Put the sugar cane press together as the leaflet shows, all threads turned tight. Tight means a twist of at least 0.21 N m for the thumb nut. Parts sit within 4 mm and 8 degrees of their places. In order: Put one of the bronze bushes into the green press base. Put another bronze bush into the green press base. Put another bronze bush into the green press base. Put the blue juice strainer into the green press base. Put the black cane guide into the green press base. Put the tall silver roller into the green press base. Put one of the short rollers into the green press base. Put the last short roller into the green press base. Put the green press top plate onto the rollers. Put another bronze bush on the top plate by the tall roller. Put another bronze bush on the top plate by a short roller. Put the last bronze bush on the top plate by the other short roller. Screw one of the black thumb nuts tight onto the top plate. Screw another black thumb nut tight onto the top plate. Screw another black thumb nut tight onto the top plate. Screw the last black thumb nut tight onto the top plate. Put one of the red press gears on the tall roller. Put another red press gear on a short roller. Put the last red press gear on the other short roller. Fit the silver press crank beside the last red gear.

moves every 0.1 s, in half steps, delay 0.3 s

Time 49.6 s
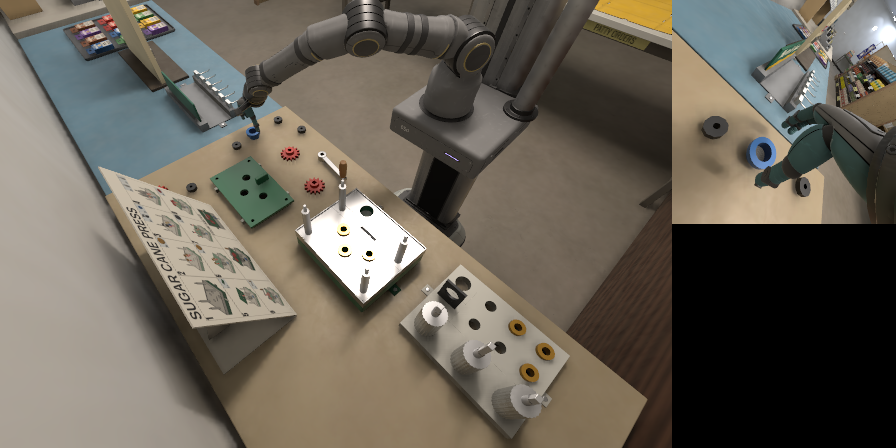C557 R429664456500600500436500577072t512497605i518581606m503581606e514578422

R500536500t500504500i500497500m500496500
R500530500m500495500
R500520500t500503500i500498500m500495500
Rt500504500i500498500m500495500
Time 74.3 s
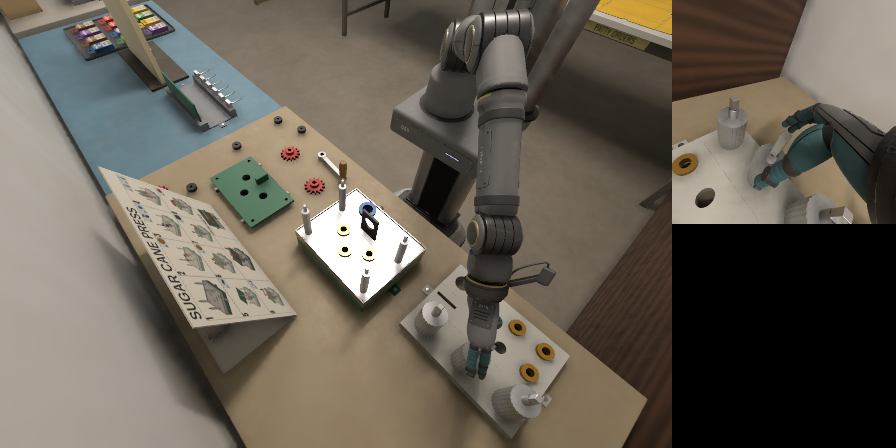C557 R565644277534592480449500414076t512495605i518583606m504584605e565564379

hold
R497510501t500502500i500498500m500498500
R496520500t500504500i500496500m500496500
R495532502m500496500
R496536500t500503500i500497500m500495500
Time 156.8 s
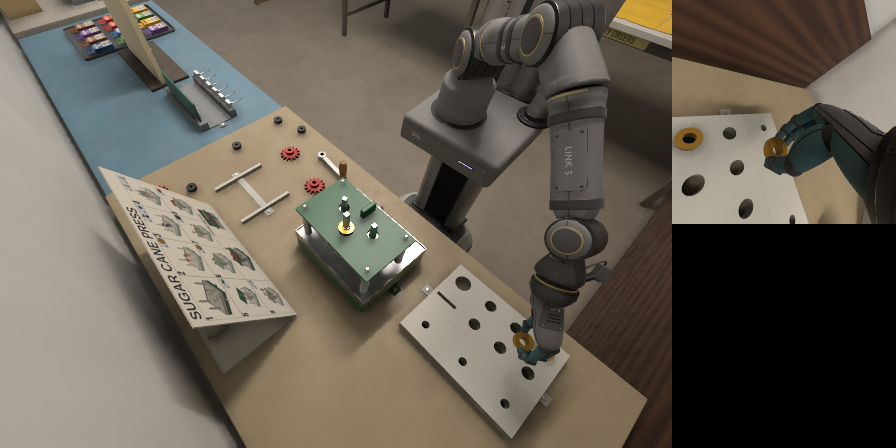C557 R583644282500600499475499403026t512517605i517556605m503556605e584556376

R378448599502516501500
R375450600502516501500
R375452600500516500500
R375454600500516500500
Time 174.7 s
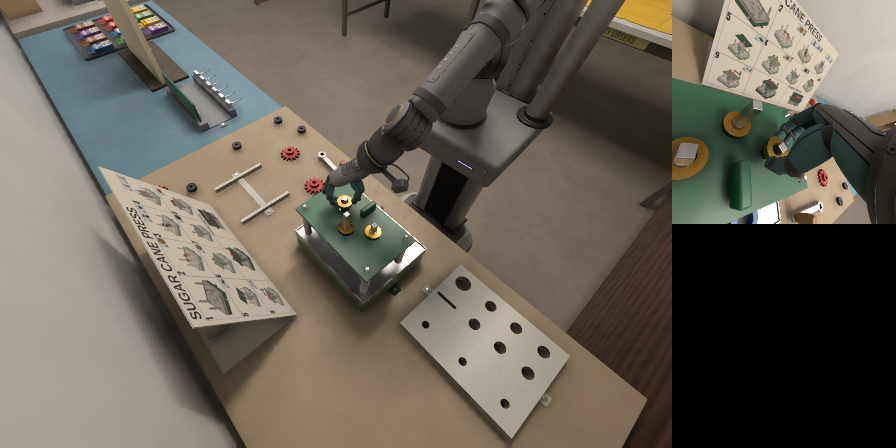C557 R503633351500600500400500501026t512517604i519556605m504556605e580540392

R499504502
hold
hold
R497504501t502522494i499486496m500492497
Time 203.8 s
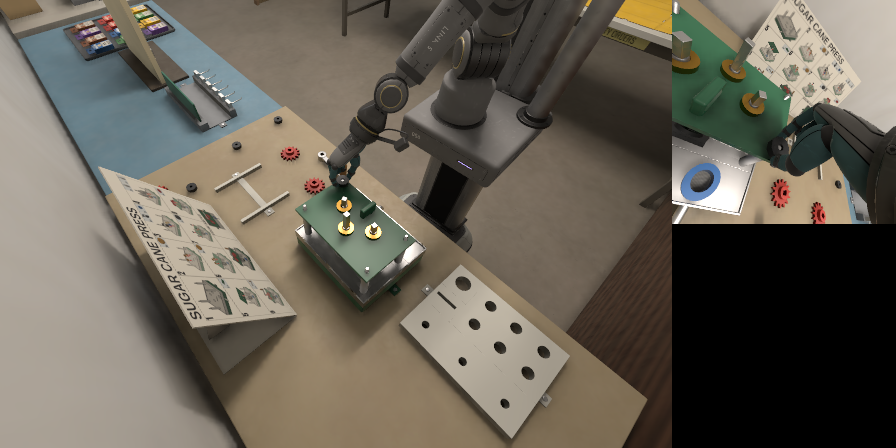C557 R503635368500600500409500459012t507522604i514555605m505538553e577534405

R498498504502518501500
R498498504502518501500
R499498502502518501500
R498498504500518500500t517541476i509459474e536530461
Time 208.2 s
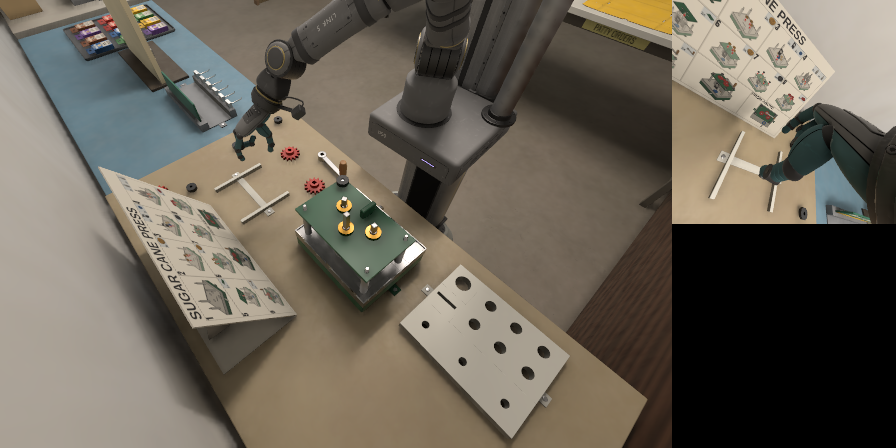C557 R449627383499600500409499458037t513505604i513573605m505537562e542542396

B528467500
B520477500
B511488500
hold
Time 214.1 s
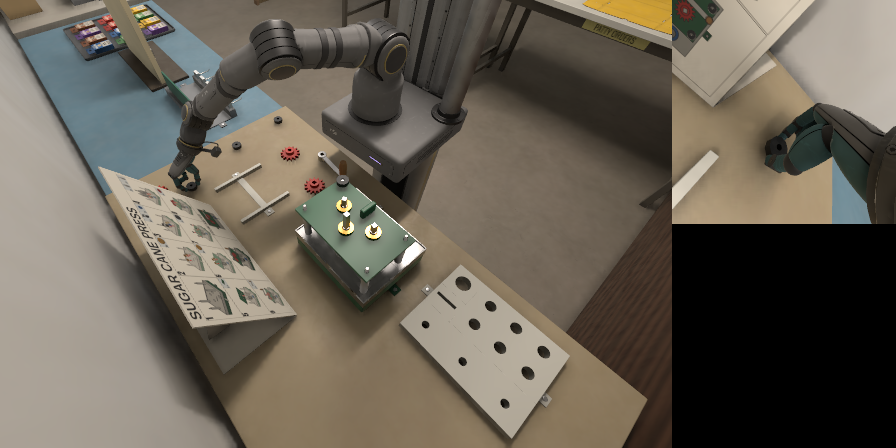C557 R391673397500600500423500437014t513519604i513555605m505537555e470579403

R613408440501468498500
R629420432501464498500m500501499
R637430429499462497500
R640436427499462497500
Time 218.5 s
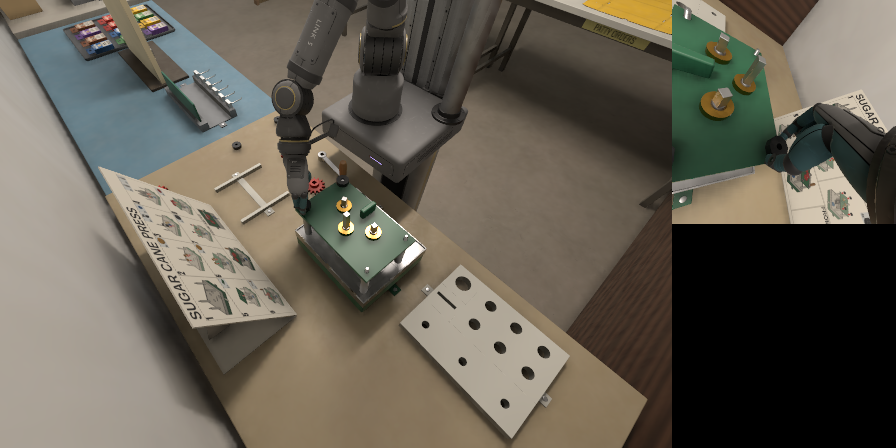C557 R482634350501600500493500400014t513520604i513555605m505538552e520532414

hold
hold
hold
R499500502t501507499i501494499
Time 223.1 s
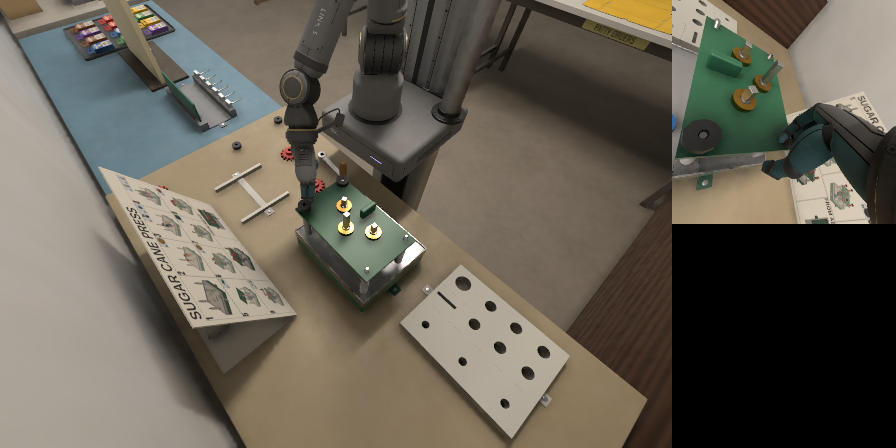C557 R486634357500600500498500400022t513512604i514556604m505536562e520530421

R442500530i499495500
R453500535i499490500
R477500534i500484500
R513500516i501486500
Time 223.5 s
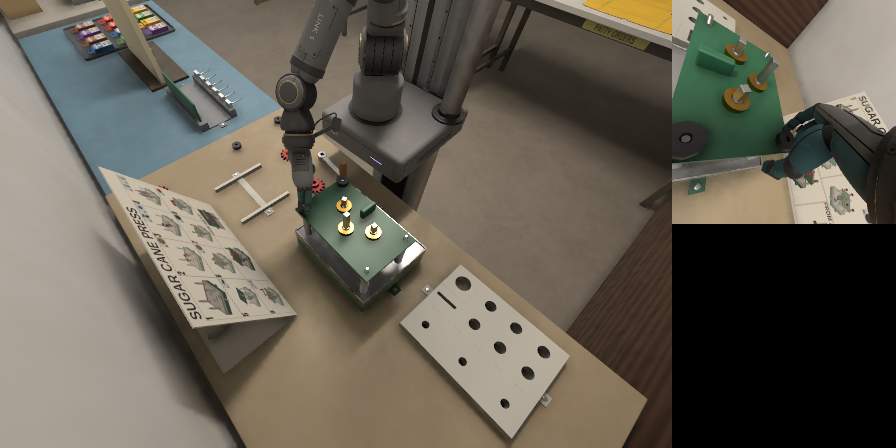C557 R483635355501600500499500400032t512512604i514576605m505536562e519531417

R539500494i501493500
R552500478i500501500
R558500470i501505501
R546500462i500513502
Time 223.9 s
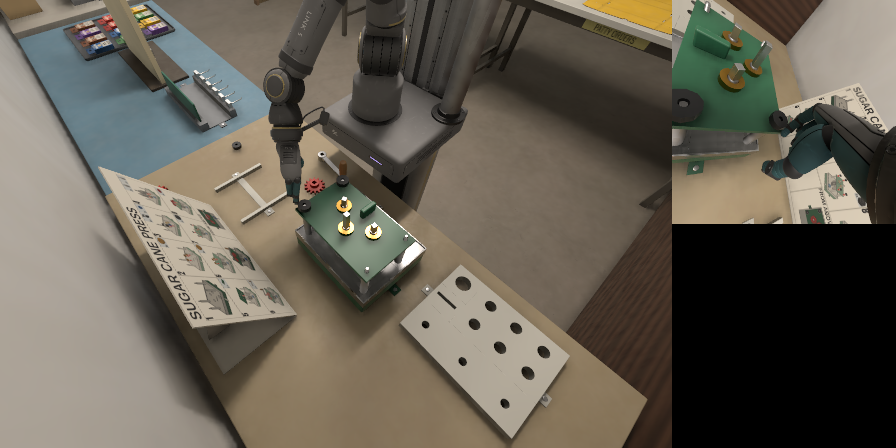C557 R478635360500600500499500400026t513511604i513565605m505536562e518531418

R521502463i500518502
R483502482i499517501
R461502506
R445500523i499499500
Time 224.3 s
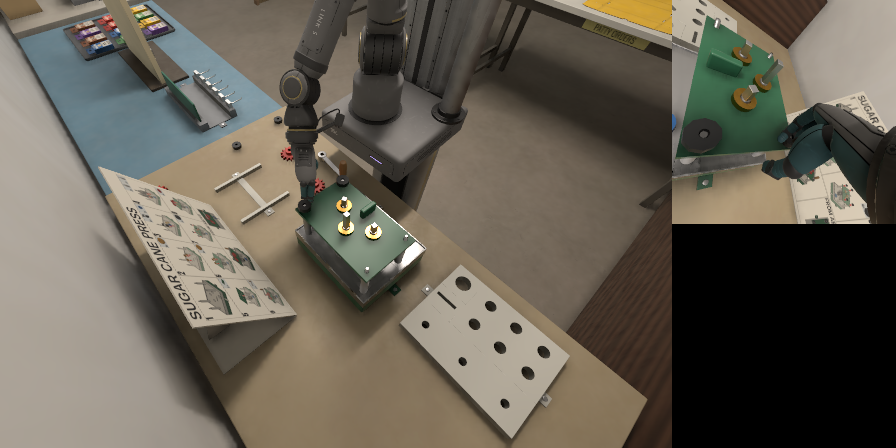C557 R486635357500600500499500400022t513512604i514556604m505536562e520530421

R444500531i500495500
R456500534i499489500
R479500535i499484500
R513500516i501486500
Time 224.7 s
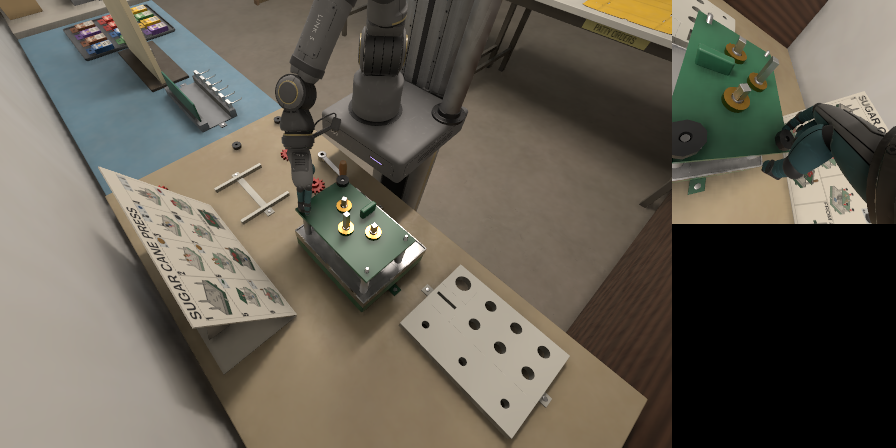C557 R483635355501600500499500400032t512512604i514577605m505536562e519531417

R538500496i501491500
R550500477i501500500
R558500470i501505501
R546500462i500513502
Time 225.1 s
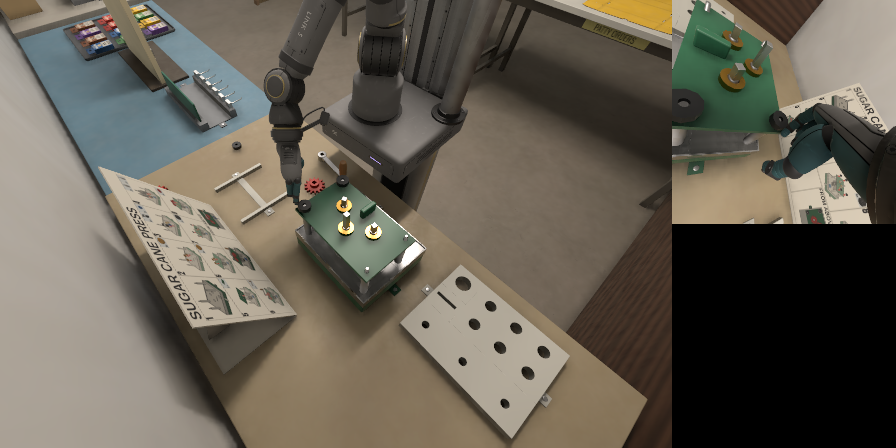C557 R478635360500600500499500400027t513511604i512565605m505536562e518531418

R521504463i499519502
R485504483i499518501
R462502504i500508500
R453498515i500499500
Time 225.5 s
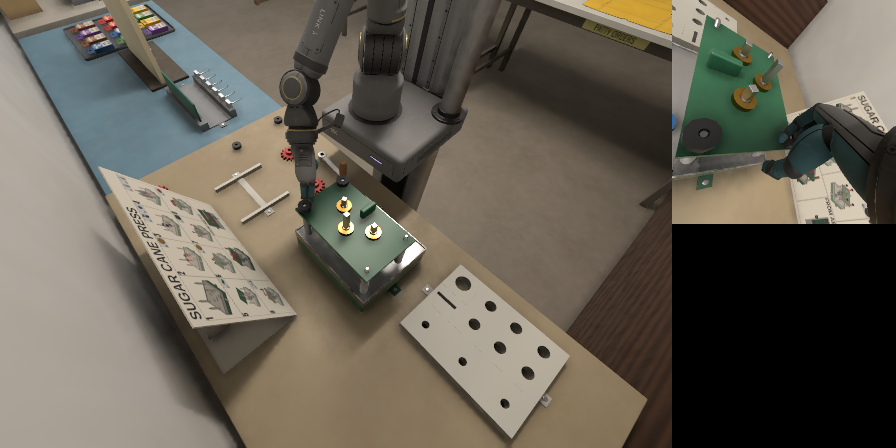C557 R486635357500600500498500400022t513512604i514556604m505536562e520530421

R457498510i500495500e495506474
R470500488i498490500e499508470
R488500467i498487500e505510465
R506500464i499487500
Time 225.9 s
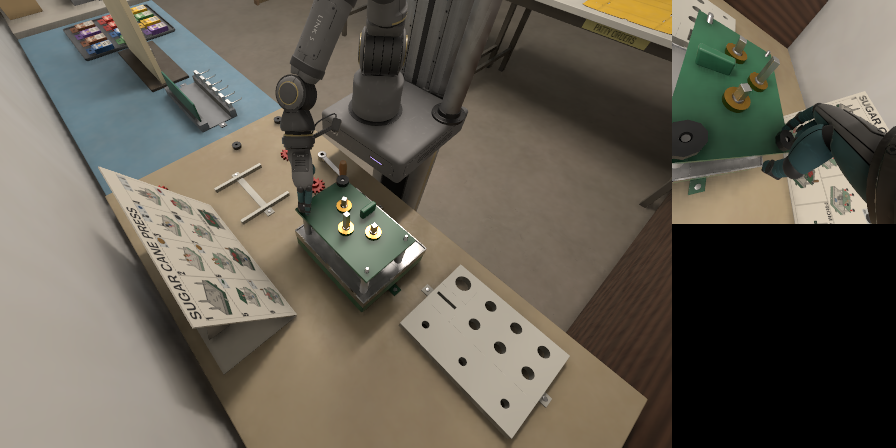C557 R483635355500600500499500400032t512512604i514576605m505536562e519531417

R518498473
R516498487i501500500
Ri500503500
R502500501
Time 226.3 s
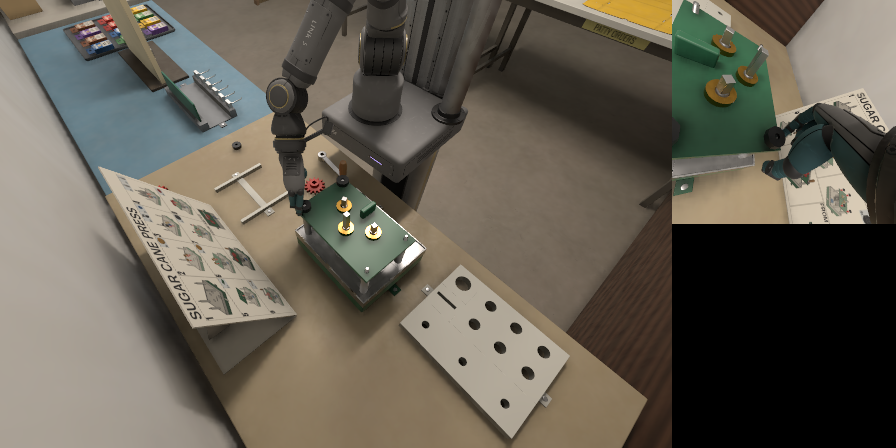C557 R480635351500600500499500400027t512511604i512565605m505536562e519533412

Ri500502500
hold
hold
hold
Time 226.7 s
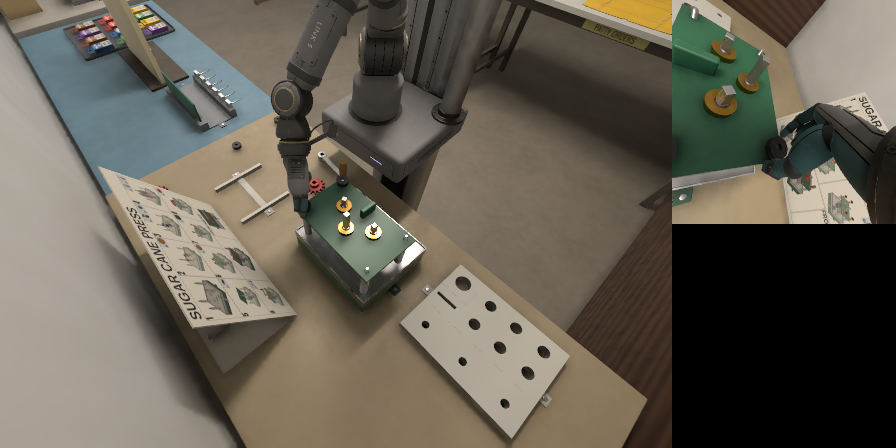C557 R482635350500600500499500400027t512512604i512566605m505536562e520533412

hold
R497500501
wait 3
R498500499500502500500t500505500i500495500
R498500499500504500500
R498500499500506500500t500505500i500495500
R498498499500508500500t500504500i500495500
R498498499500510500500t500504500i500495500
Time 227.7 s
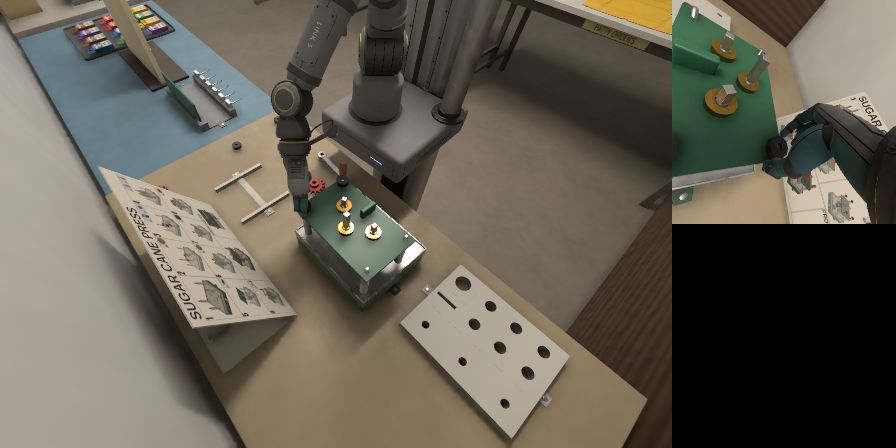C557 R482635350500600500498500400024t513514604i513564605m505536562e520533412

R497498501500512500500t500504500i500495500
R499500502500516500500t500504500i500495500
R499500502500522500500t500499500i500495500
R500500500500532500500t501508498i501491498
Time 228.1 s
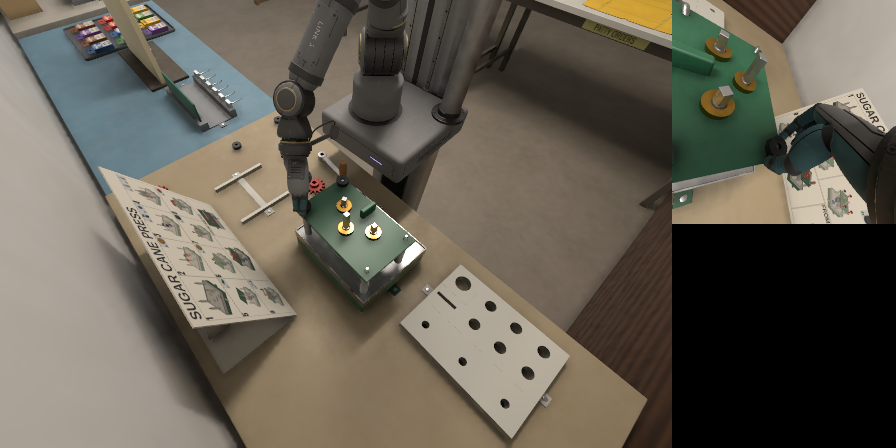C557 R482635350500600500493500400016t513518604i513558605m505536562e520532413

R498500499500542500500t503525492i504475490m500500498
R497500501500548500500t505539481i507463478m500500497
R499500502500550500500t507542477i507462475
R497498501500550500500t509543477i507461475m500500497
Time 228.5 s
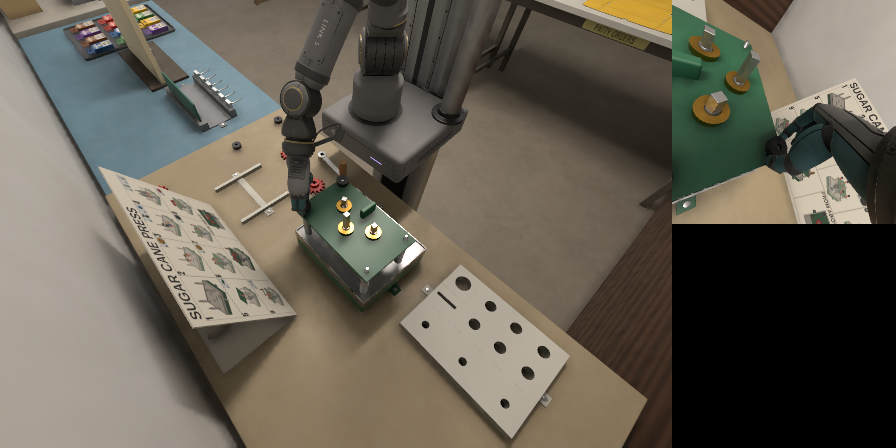C557 R482635350500600500480500402014t512520604i513556606m505536562e521532415

R497498501500550500500m500500497e522498498
R497500501500550500500e538502485
R497500501500550500500t511542476m500500497e552506478
R497498501499550502500
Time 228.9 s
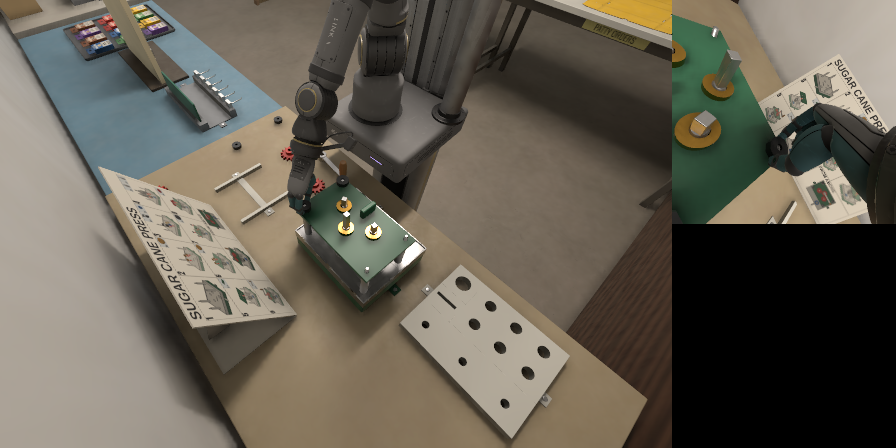C557 R482635350500600500453500412011t509521604i514554605m506536558e522531417

R497498501499548502500
R497498501500540500500m500500498
R496498500500530500500
R495498502500522500500t515541477m500501498
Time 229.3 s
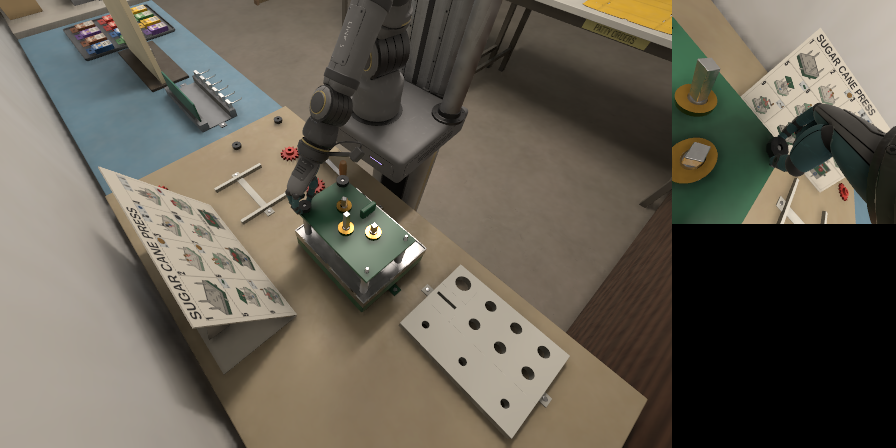C557 R482635350500600500430500428011t507522604i514555605m506536555e529532415

R497498503500520500500
R497498503500518500500t517542476m500501499
R497498503500518500500
R497498503500518500500
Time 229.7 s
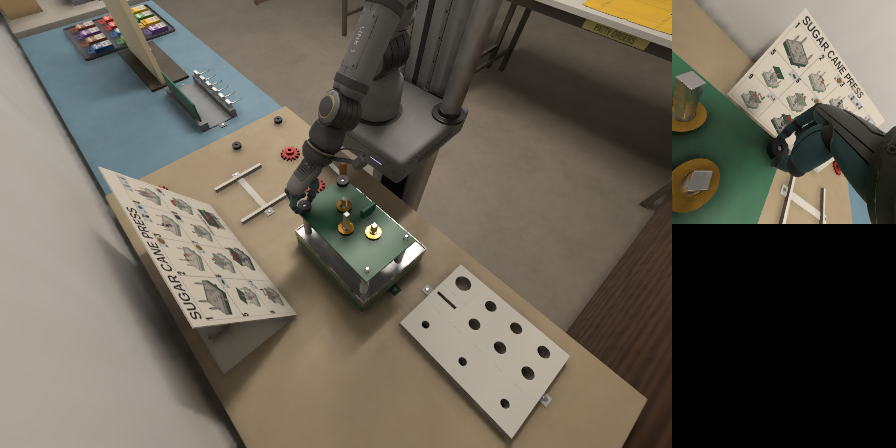C557 R482635350500600500419500441011t505522603i514554605m506537553e534533412

R497498503500518500500
R497498503500518500500t518542476
R497498503500518500500
R497498501500518500500
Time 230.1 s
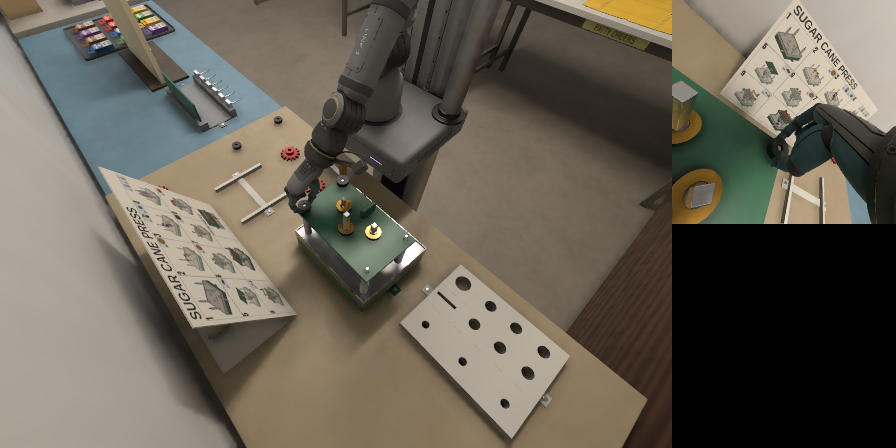C557 R482635350500600500414500449011t505522603i515554605m506538553e536534411

R497498501500518500500t519542475
R497498501500518500500
R497498501500518500500
R497500501500498500500i508462476
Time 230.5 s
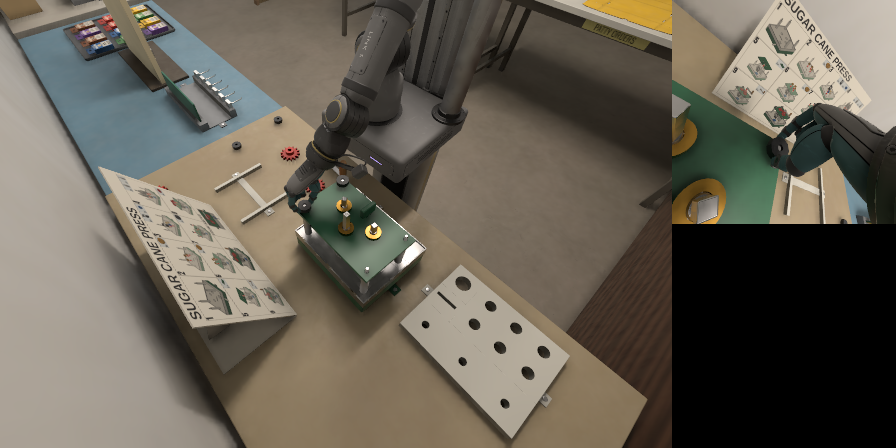C557 R482635350500600500409500458011t506522603i515554605m506538553e537534410

Rt520543474
hold
hold
hold
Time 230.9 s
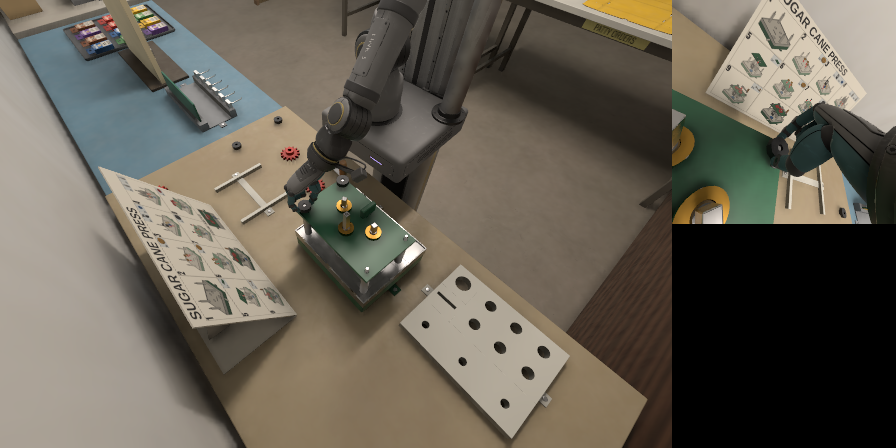C557 R482635350500600500408500461012t506522604i514554605m506538553e538535409

R500498500t516538481i506467482
R500498500500504500500t507515496i501486496
R500496500t500499500i500501500
R497496501500506500500t500499500i500501500
Rt501498500i500501500
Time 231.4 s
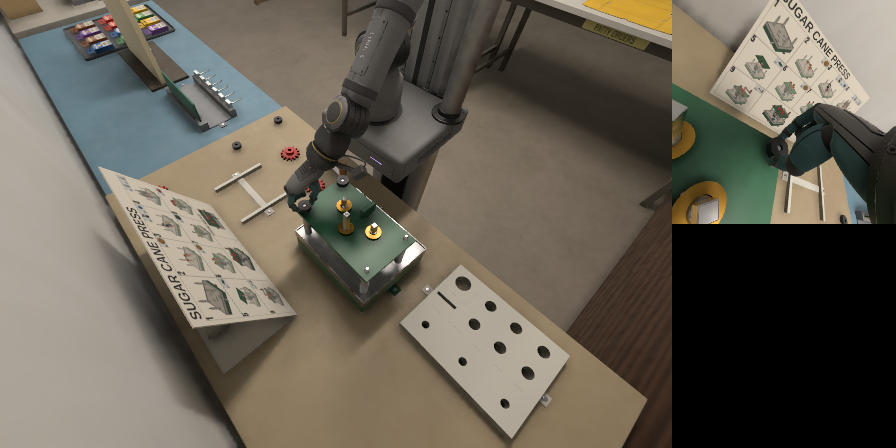C557 R482635350500600500409500459012t508521604i514555605m506538553e538534409

R497494501t502498500i500501500
R499484502t502495500i500504500m500500501
R497470503500502500500t504490500i500512500m500499505
R487460512500508500500t504487500i499516499m500498506
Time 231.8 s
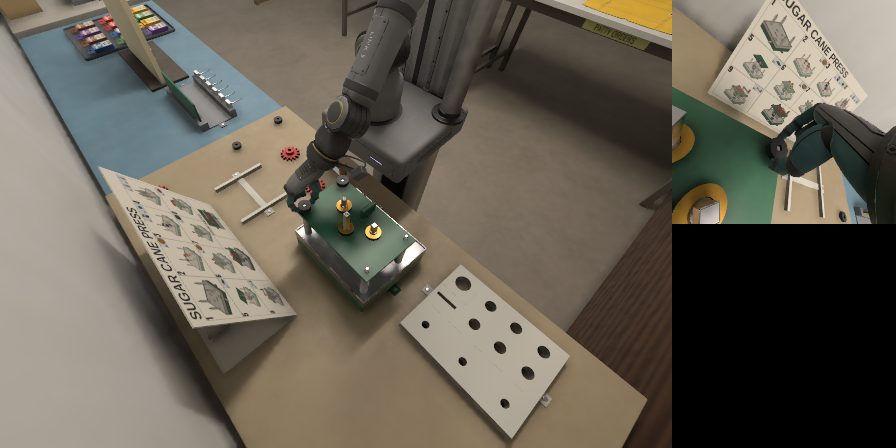C557 R482635350500600500408500461016t507519604i514557606m506538553e538534409

R470458525500516500500m500499506
R447472552500532500500t502495500i499505500m500500505
R426488576500546500500
R412506600500558500500
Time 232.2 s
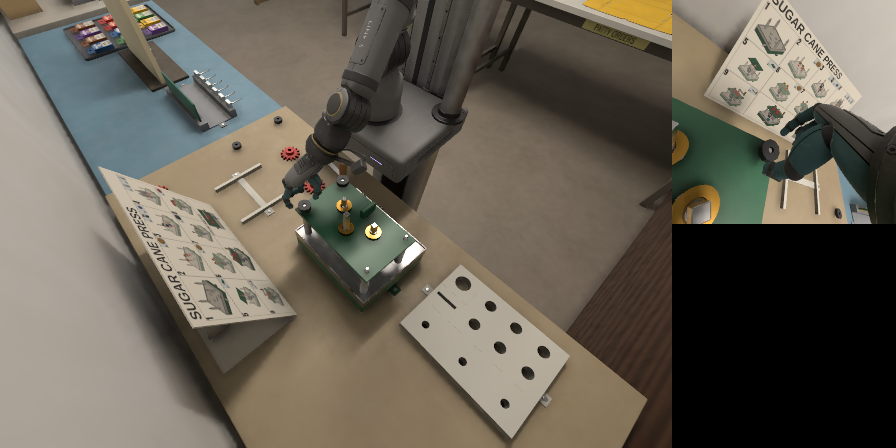C557 R481630351500600500407500463033t511508604i513571605m506536558e535533413

R405514617500566500500
R407520628500572500500m500500501
R411522634500574500500
R419526640502576501500
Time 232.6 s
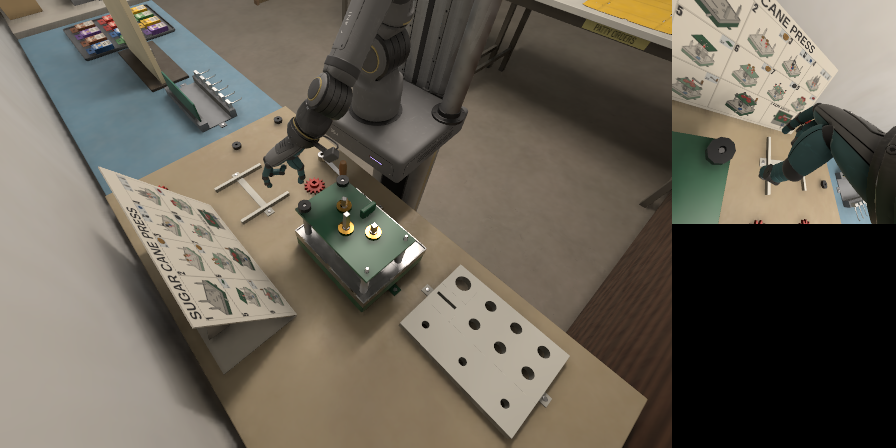C557 R469628363500600499401500488037t512505604i513573606m506536562e531531417

R427528643502576501500
R436530647502576501500
R446530649500576500500
R455532652500576500500
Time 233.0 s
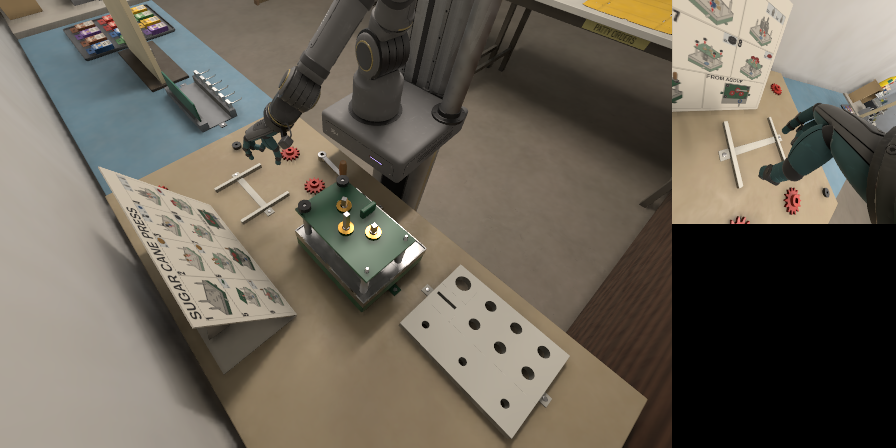C557 R454632385500600499405500531037t513505604i513573606m506536562e531533411

R465532654501576498500
R475534656503576499500
R485534658503574499500
R493536659502572501500
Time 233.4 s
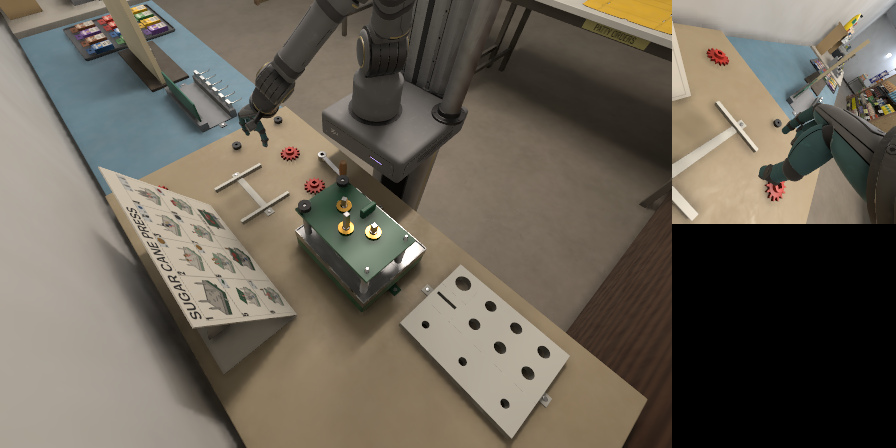C557 R445638410500600499427500568037t513505604i513573606m506536562e524536403

R502536659500572500500
R509540657500570500500
R517542654500568500500
R523550650502564501500
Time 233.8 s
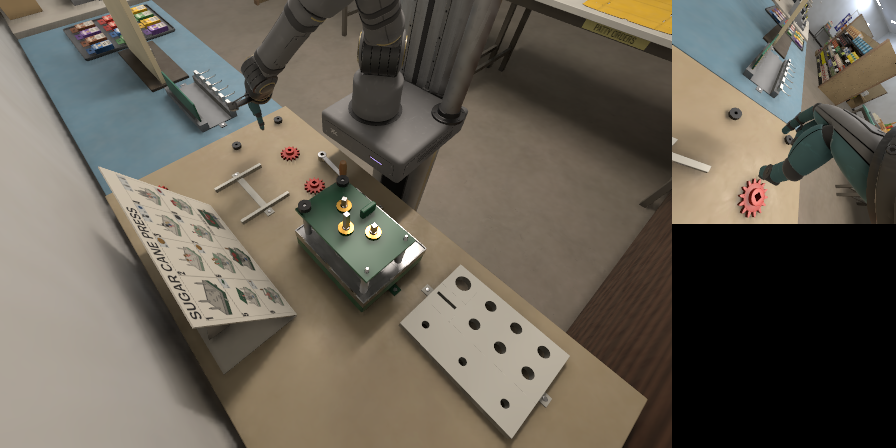C557 R443643436500600500462500592037t513505604i513573606m506536562e512541398

R528558639502560501500
R527570613502548501500
R521578582500534500500
R513572547500520500500
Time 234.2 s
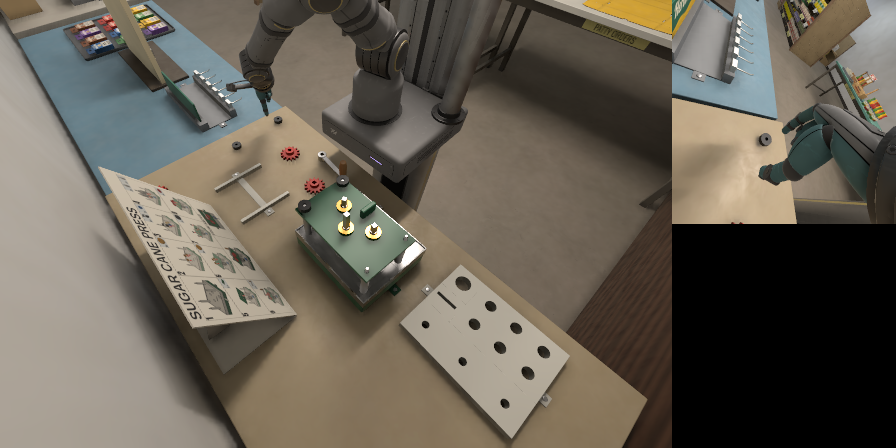C557 R446651461500600500500500600037t513505604i513573606m506536562e494548400

R506556522
R502532505
R500514500
R500504500
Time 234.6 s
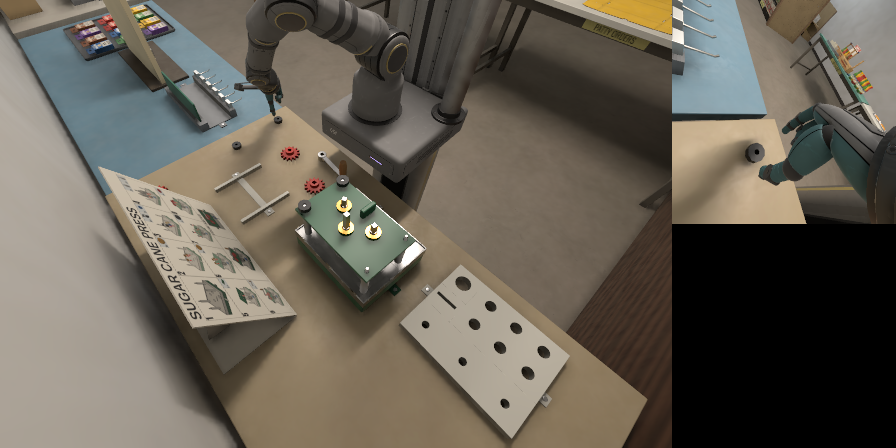C557 R449663475500600500519500598037t513505604i513573606m506536562e479557406

hold
hold
hold
R494508498t500506501i500496500
R491520496500498500500
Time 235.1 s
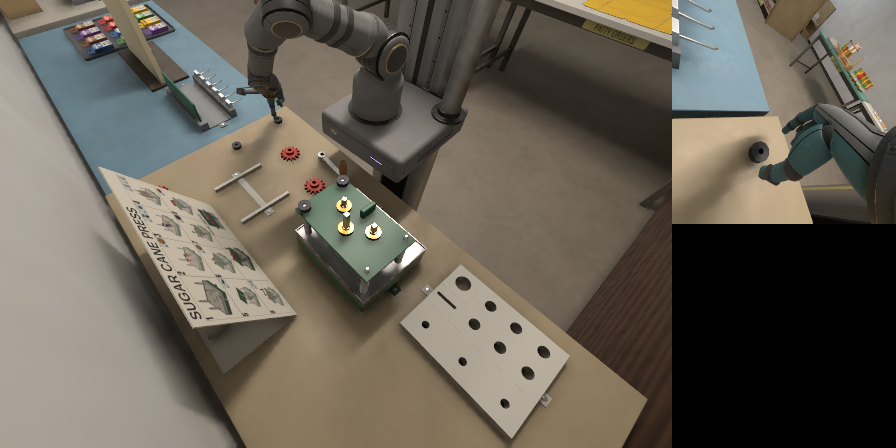C557 R449666475500600500520500598037t513505604i513573606m506536562e477561406

R491532496t500505500i500496500
R493538497500498500500i500496500
R494536498t500503500i500496500
R496530498t500503500i500495500
R498520499t500504500i500495500
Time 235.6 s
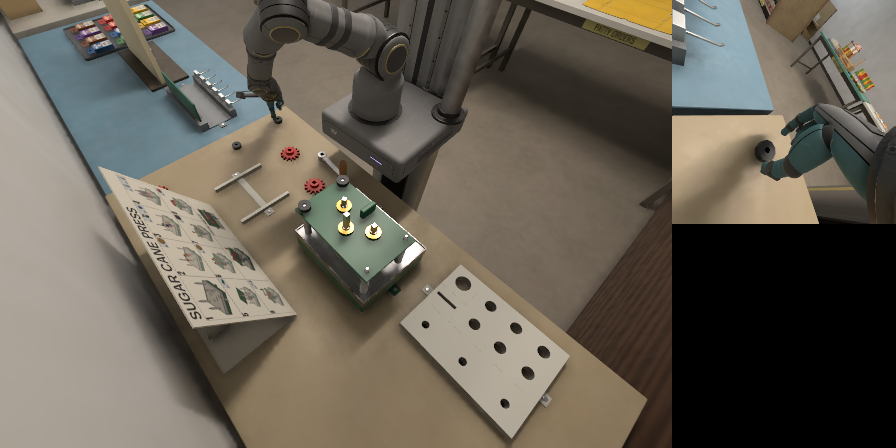C557 R448670474500600500519500598029t513511605i513569606m506536562e475563406

R500512500t500504500i500494500
Rt500504500i500494500
Rt500504500i500494500
Rt500504500i500494500
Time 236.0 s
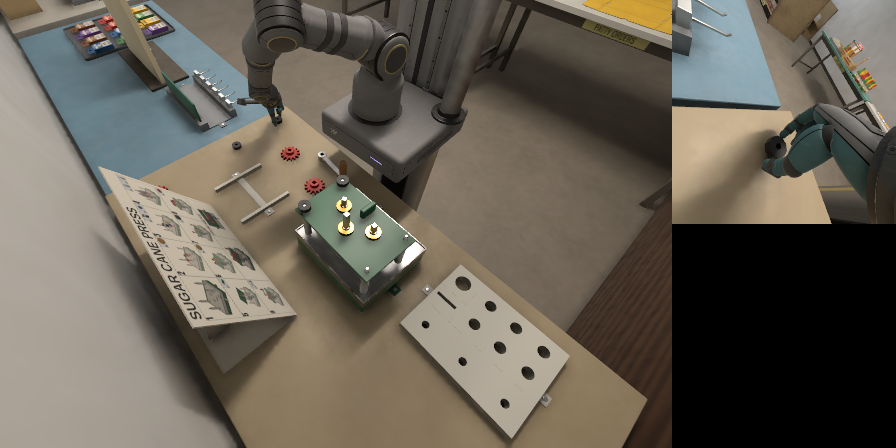C557 R447674474500600500519500598023t513514605i513563606m506536562e473567406

Rt500504500i500494500
Rt500501500i500498500
Rt500506499i501494498m500500499
Rt501511497i502489496m500500497
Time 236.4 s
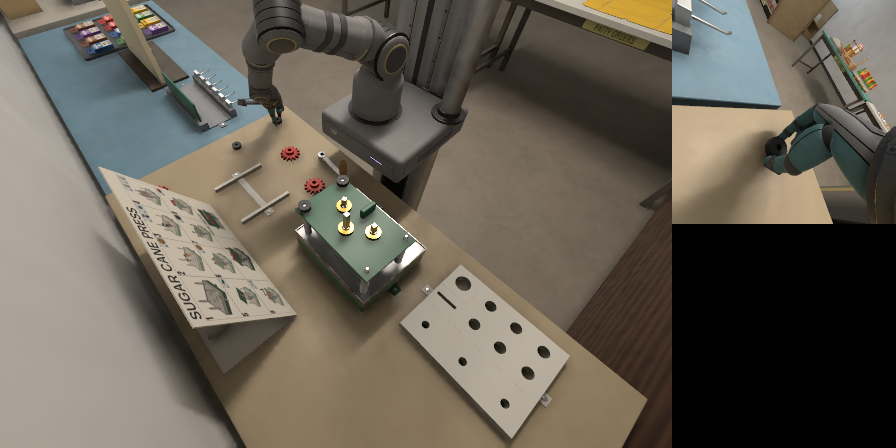C557 R447675474500600500519500598016t513518605i513557606m506536562e473568406

Rt501515496i502486495
Rm500500497
Rm500500497
hold
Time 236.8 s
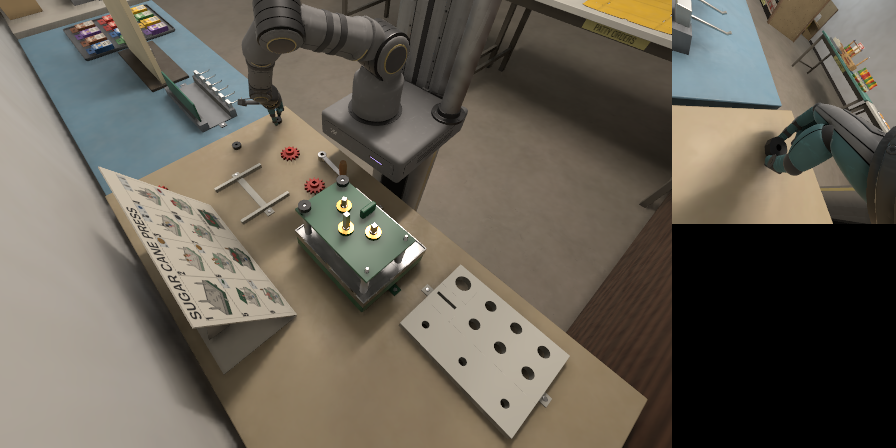C557 R447675474500600500519500598014t513519604i513555605m506536561e473568406

Rm500500497
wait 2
R500486500m500500498
R500468496
R502438484
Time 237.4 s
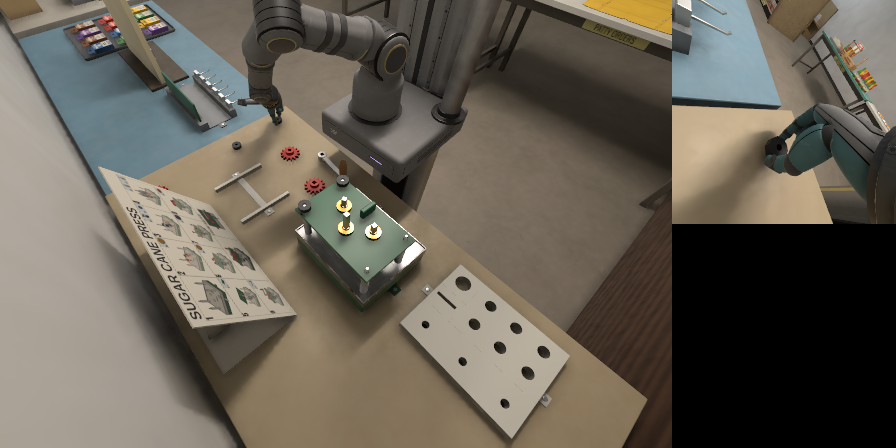C557 R447675474500600500519500598014t513519604i513555605m506536556e473568406

R505416461m500501499e558430480
R511406425500498500500e583422465
R519410391e604424452
R525422363500496500500e616434448
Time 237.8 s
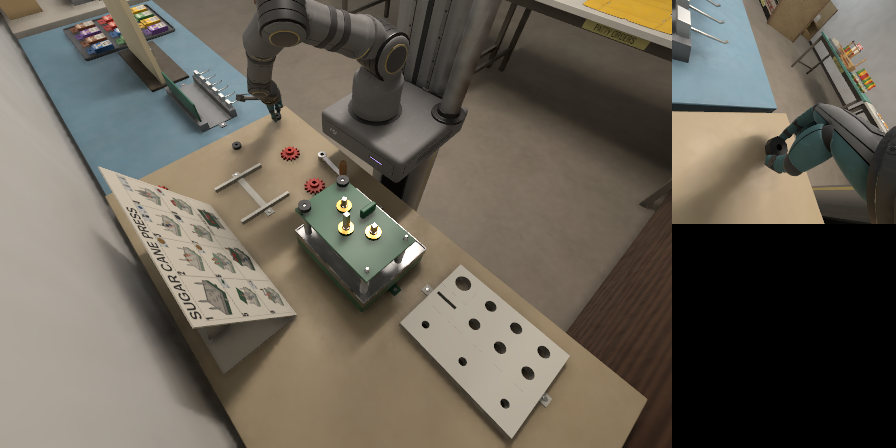C557 R447669473500600500519500598014t513519604i513555605m506536554e475564405

R531432351501496498500
R537442345501492498500
R542446344501490498500
R546450344500484500500
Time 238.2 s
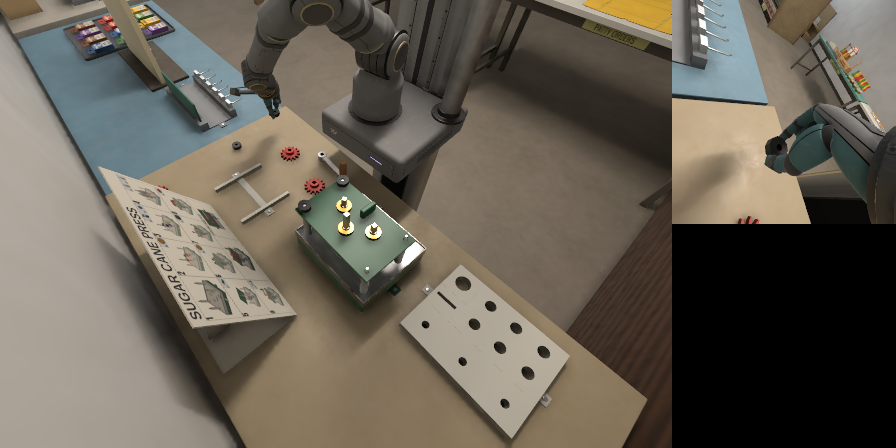C557 R451654455499600500517500599014t513519604i513555605m506537553e490552399

R550450345500480500500
R554452347498474499500
R559454349499468497500e580468537
R564454349499462497500e567470542
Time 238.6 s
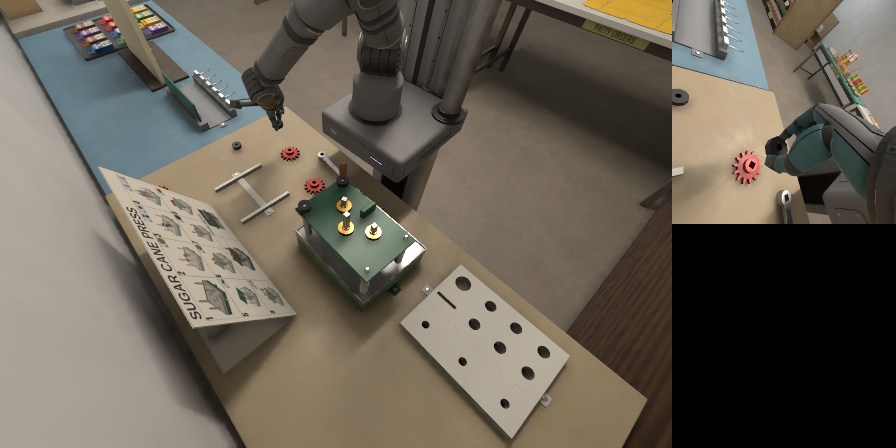C557 R458645430499600500510500599014t513519604i513555605m506537553e510544394

R569456351501454498500
R575456353500446500500
R580456358500436500500
R585456362498426499500
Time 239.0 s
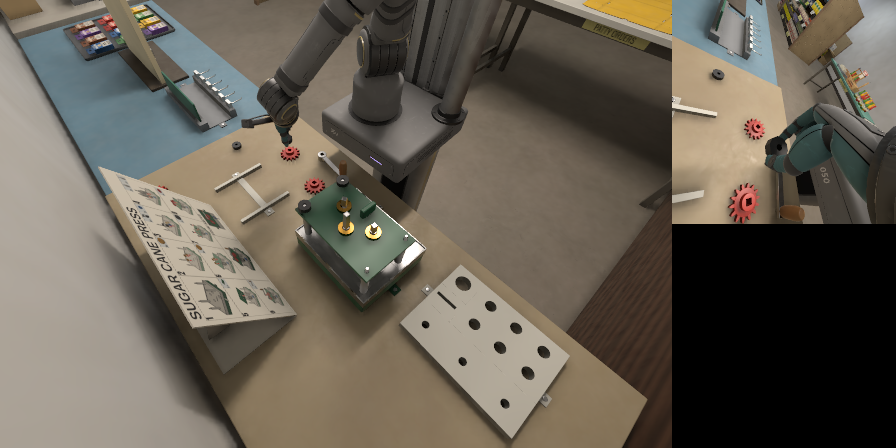C557 R468637405500600500492500600014t513519604i513555605m506537553e525538399

R590458364499418497500
R595460368499408497500
R598462371500398500500
R601464379500388500500
